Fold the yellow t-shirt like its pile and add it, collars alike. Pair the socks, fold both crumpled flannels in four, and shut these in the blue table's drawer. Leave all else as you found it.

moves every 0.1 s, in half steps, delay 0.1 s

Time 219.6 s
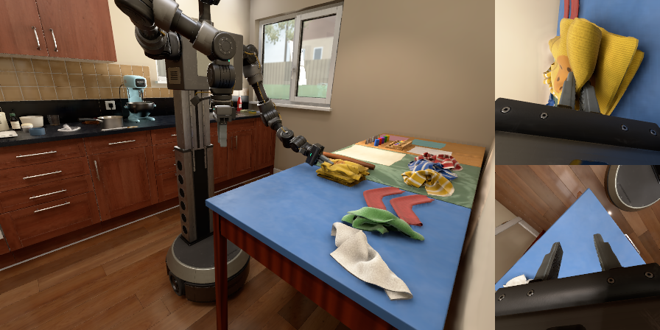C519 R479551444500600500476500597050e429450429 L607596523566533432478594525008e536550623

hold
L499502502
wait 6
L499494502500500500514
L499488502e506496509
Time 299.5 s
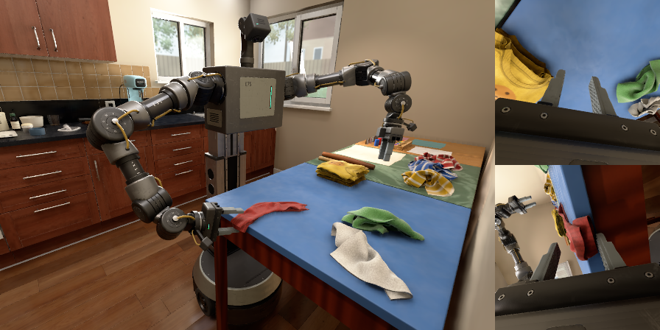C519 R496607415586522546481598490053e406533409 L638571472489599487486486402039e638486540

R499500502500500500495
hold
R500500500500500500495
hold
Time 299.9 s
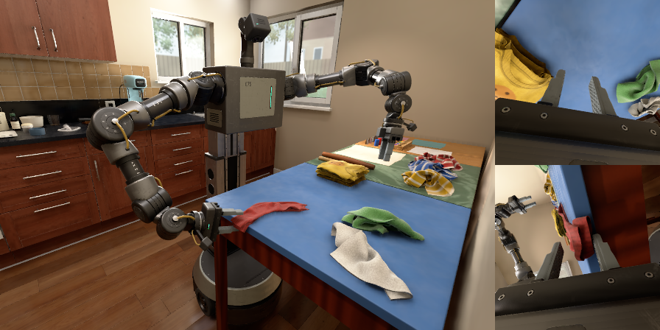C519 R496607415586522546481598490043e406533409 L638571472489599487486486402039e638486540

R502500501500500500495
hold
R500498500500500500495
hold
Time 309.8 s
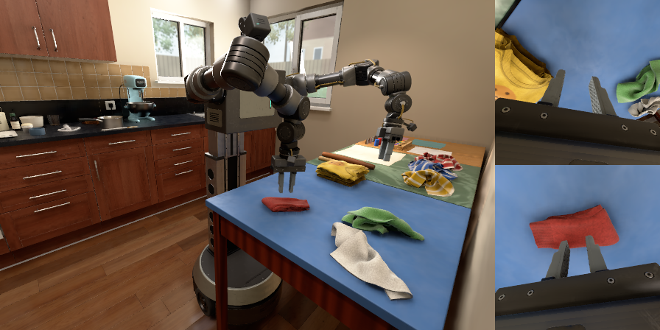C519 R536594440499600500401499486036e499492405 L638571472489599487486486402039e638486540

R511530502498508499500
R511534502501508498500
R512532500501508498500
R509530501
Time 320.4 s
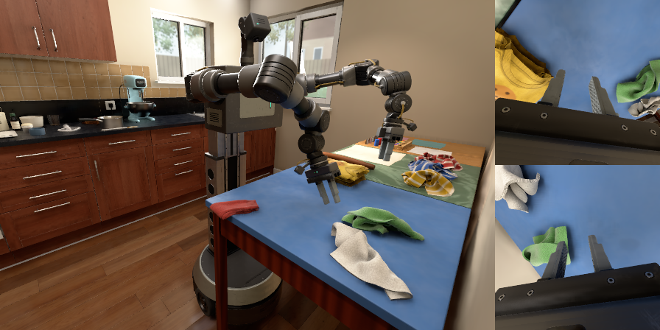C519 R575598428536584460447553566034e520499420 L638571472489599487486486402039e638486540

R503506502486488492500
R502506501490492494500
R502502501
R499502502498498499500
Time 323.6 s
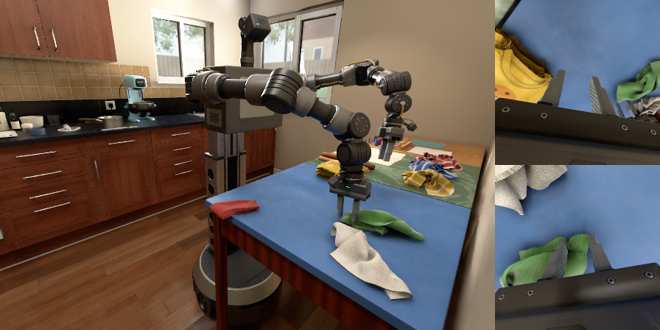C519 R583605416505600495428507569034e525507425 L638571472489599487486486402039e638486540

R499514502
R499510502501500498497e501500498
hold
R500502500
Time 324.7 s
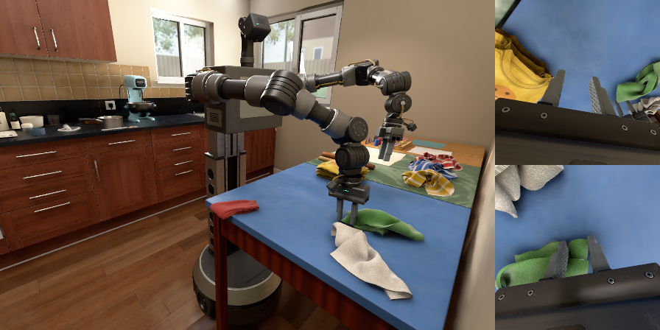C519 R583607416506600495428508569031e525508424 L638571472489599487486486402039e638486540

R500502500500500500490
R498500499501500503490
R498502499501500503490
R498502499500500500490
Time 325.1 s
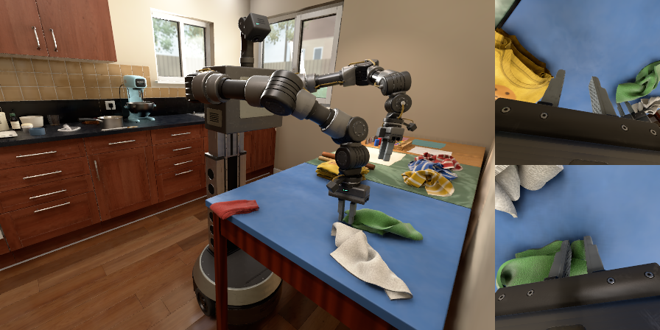C519 R583607416505600495428507569012e525508425 L638571472489599487486486402039e638486540

R500502500500500500494
R500502500500500500494
R499502502
hold
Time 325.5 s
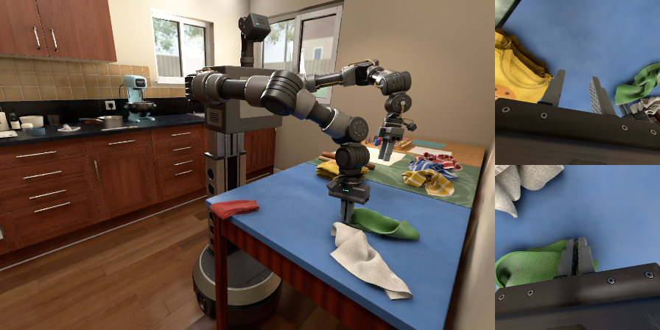C519 R583607416506600495428507569005e525508425 L638571472489599487486486402039e638486540

hold
R498502499500500500490
hold
hold
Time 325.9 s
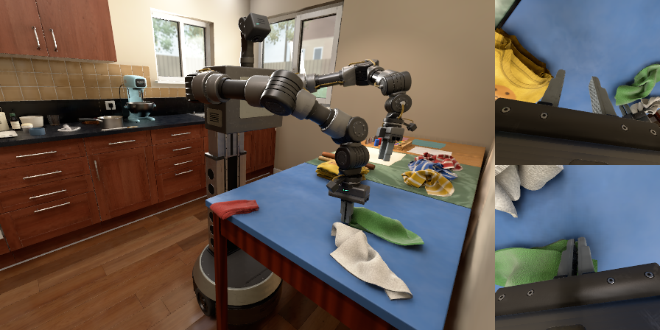C519 R583607416506600495428508569004e525508424 L638571472489599487486486402039e638486540

hold
hold
hold
hold
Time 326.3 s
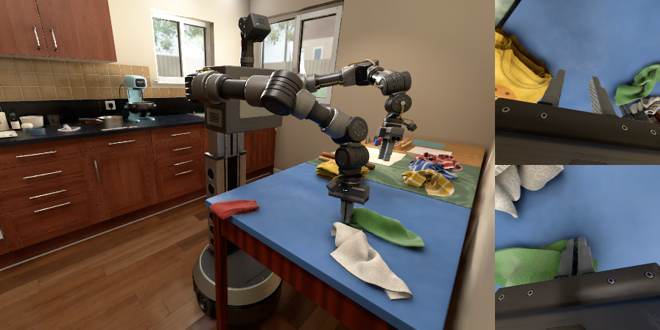C519 R583607416506600495428508569004e525508424 L638571472489599487486486402039e638486540

hold
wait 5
R496488502
R493472503501500503500
R489450503500500500500
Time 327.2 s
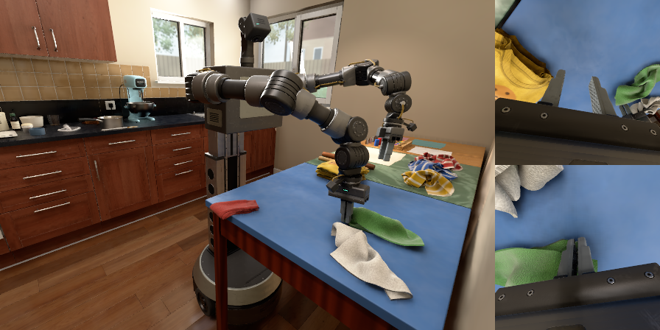C519 R583606416506600495428507569004e524506424 L638571472489599487486486402039e638486540

R485436505497500498500
R480430506494498494500
R477428507492498493500
R475430506494498491500
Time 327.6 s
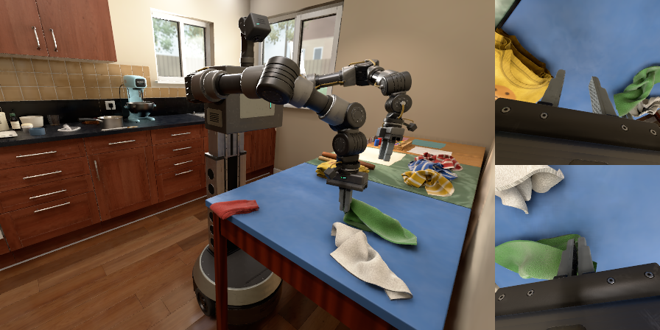C519 R579594417508599492427511568004e518495418 L638571472488599487486486402039e638486540

R476430509494496491500e463438480
R475432511492496493500
R474432512492498493500
R473432514492498490500
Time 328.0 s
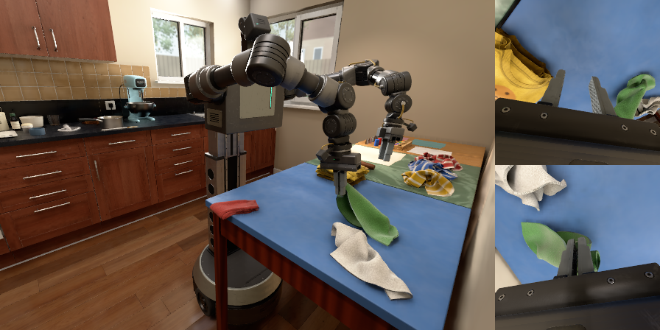C519 R575580419513598488427518566004e511484415 L638571472488599487486486402039e638486540

R473434514490498489500
R470434515490496489500
R469436516490498489500
R470436519491498488500e462446498
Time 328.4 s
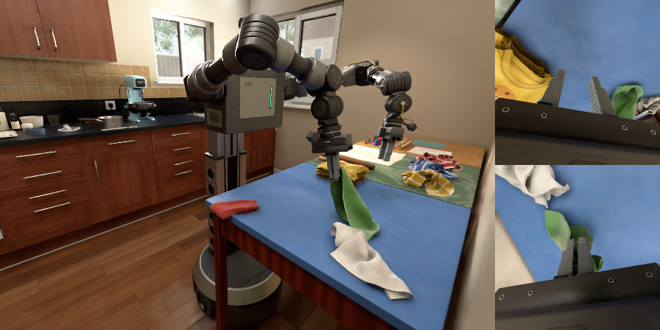C519 R569567422521596482427528563004e503474413 L638571472488599487486486402039e638486540

R471436520489498487500e463444503
R472434518489496487500
R474434519488496488500
R478432517488498488500
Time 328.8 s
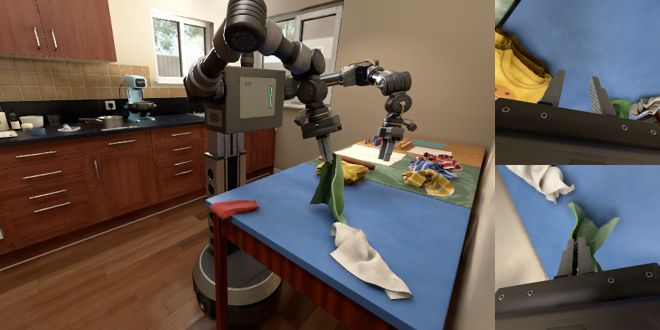C519 R564554425529592475429538559004e495463414 L638571472488599487486486402039e638486540

R482432517489498487500
R485438514489498487500
R487446513491498488500
R490458508494498491500
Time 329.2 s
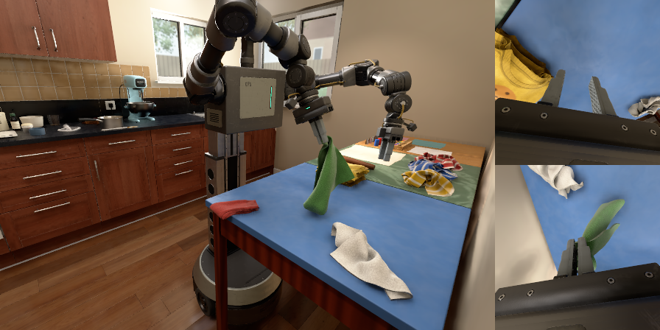C519 R560542429538587469432549555004e490455416 L638571472488599487486486402039e638486540

R494470506494500494500e488474512
R496484502e494482510
R499494502498500499500e499490506
hold
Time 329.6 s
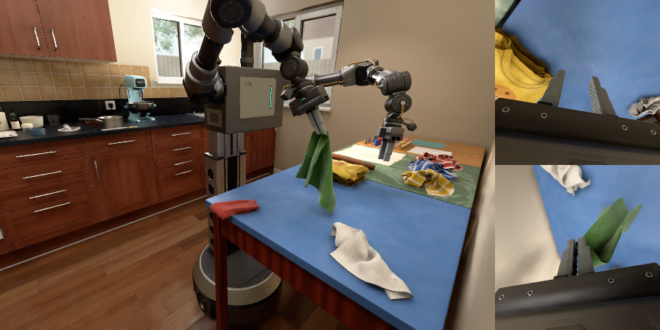C519 R559536430541585467434553553004e488451418 L638571472489599487486486402039e638486540

hold
hold
hold
hold
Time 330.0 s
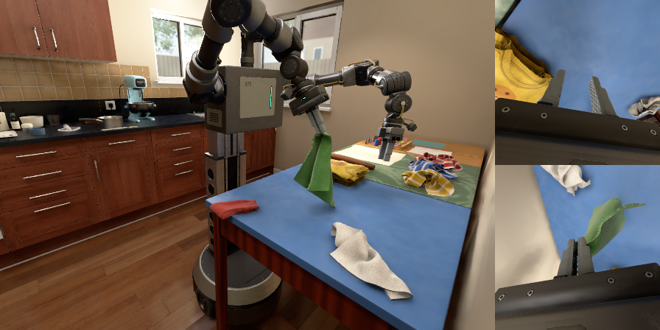C519 R559536430541585467434552553004e488451418 L638571472489599487486486402039e638486540

hold
hold
hold
hold
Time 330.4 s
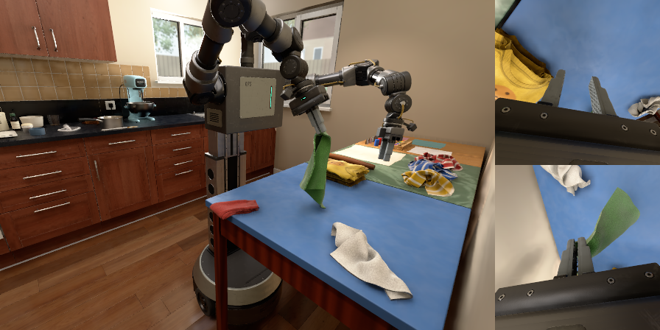C519 R559536430541585467434552553004e488451418 L638571472489599487486486402039e638486540

hold
hold
hold
hold
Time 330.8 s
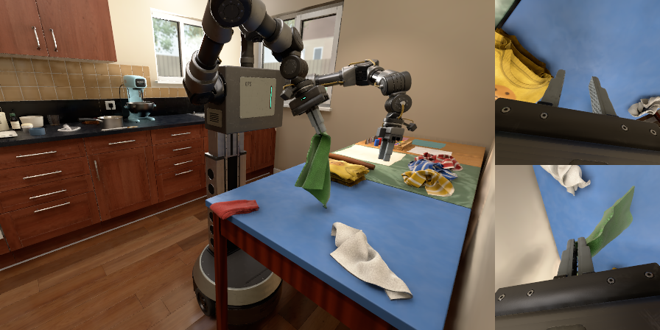C519 R559536430541585467434552553004e488451418 L638571472489599487486486402039e638486540

hold
hold
hold
hold
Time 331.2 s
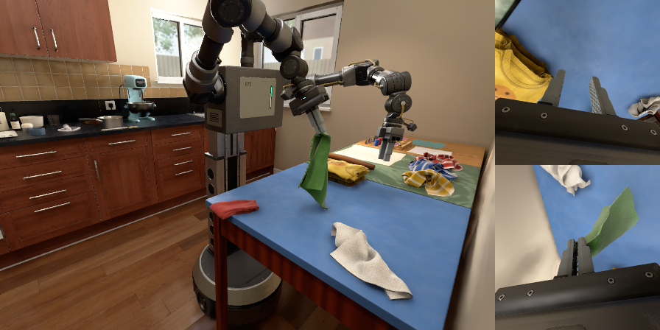C519 R559536430541585467434552553004e488451418 L638571472489599487486486402039e638486540

hold
hold
hold
hold
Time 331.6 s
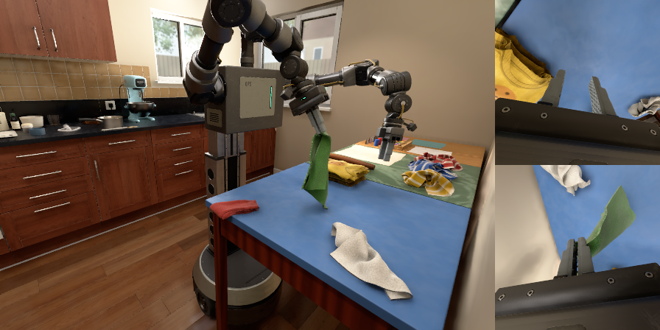C519 R559536430541585467434552553004e488451418 L638571472489599487486486402039e638486540

hold
hold
hold
hold
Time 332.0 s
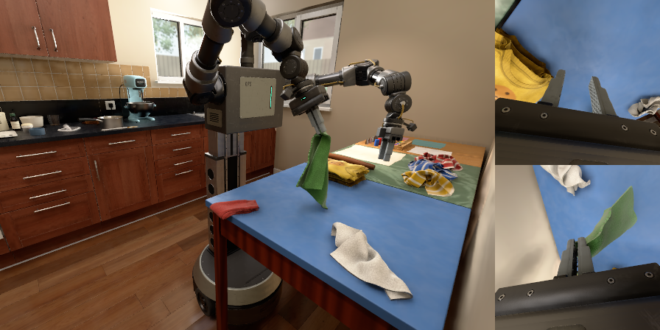C519 R559536430541585467434552553004e488451418 L638571472489599487486486402039e638486540

hold
hold
hold
hold
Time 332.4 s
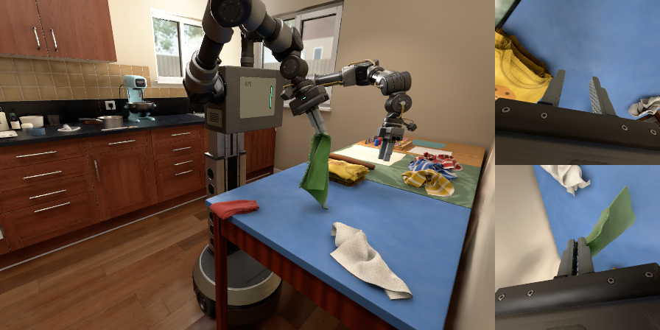C519 R559536430541585467434552553004e488451418 L638571472489599487486486402039e638486540

hold
hold
hold
hold
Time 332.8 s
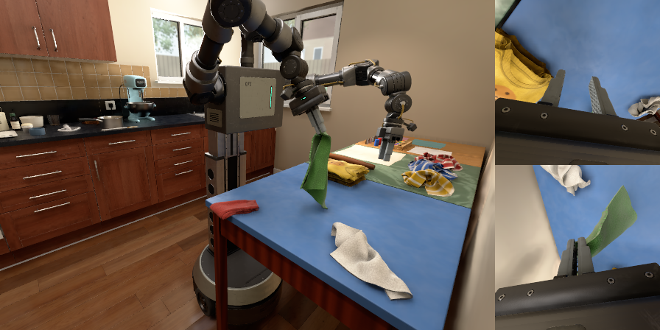C519 R559536430541585467434552553004e488451418 L638571472489599487486486402039e638486540

hold
hold
hold
hold
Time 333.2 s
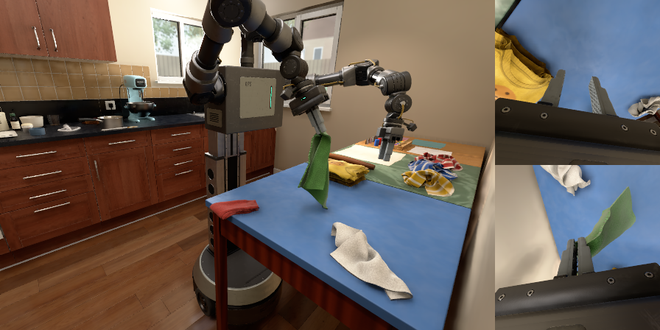C519 R559536430541585467434552553004e488451418 L638571472489599487486486402039e638486540

hold
hold
hold
hold
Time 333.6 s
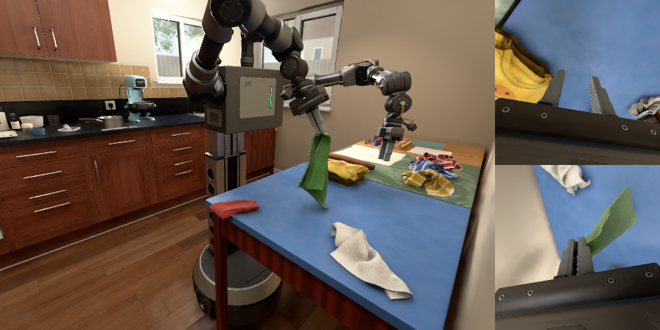C519 R559536430541585467434552553004e488451418 L638571472489599487486486402039e638486540

hold
hold
hold
L491502495501496505500
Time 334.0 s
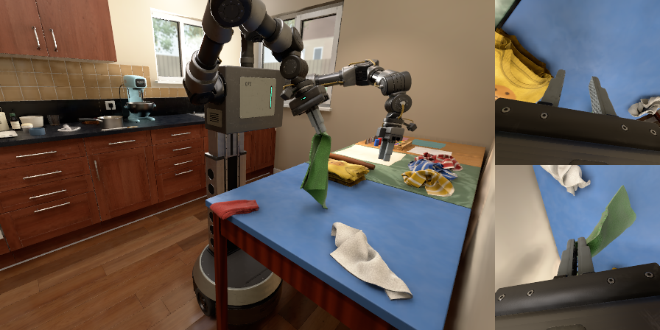C519 R559536430541585467434552553004e488451418 L638571472489599487486486402039e638486540

L479506488501490510500
L467512478501484517500
L461516472503480523500
L458518470503476525500
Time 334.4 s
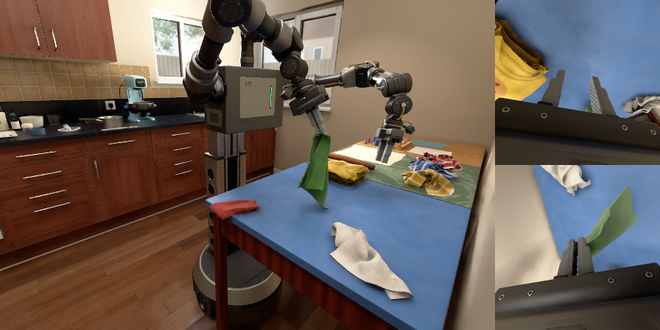C519 R559536430541585467434552553004e488451418 L632573469480597487497486401039e638490537

L454518468503476525500
L453518469502476524500
L453516469502476524500
L453516469502476524500
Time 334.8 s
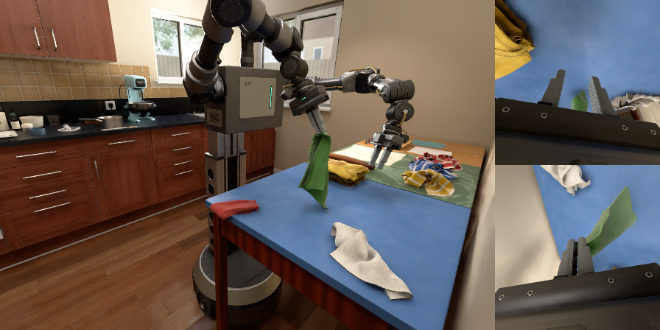C519 R559536430541585467434552553004e488451418 L623577462466593484515489402039e637497533

L456516469503476525500
L457516467503476525500
L457516467502476524500
L454516468502476524500
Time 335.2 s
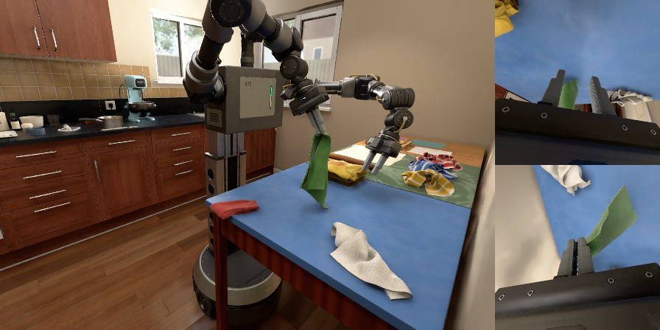C519 R559536430541585467434552553004e488451418 L615580456454586480533495406039e636505531

L456516469502476524500
L462512470503478523500
L466512475502482520500
L475508480501486514500
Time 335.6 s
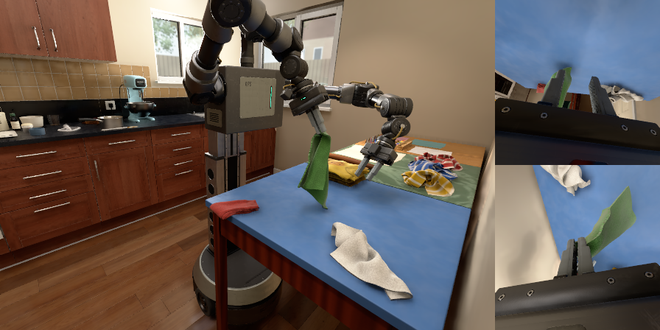C519 R559536430541585467434552553004e488451418 L607583450445579474546503411039e635513529

L481508486501490510500
hold
hold
L500498500
